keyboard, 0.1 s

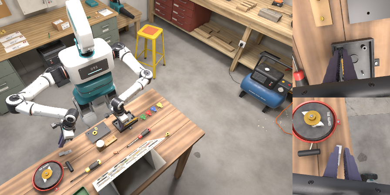R -519 1110 562, -46 86 -22, -44 0 90, 13. L -169 1192 737, 1 100 -1, -65 1 76, 9. Base. Camera 2103, 0 77 64, 100 0 0

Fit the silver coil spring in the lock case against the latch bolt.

L> d1 f3 x9
